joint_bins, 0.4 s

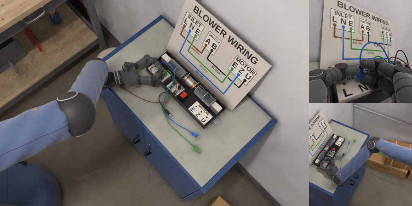R joints 77 21 -130 68 -53 -89 -86, 1014 -382 65, 80 -60 4, -60 -79 8, 2, tips 0 -14 158, 15 8 160, -15 14 160. Torso joints 901. Base. Camera 536 -736 1184, 28 23 -93, 64 -77 0

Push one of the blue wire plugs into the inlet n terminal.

126 125 125 123 130 131 129 0 128 129 127 128 128 128 128 128 128 128 128 128 128
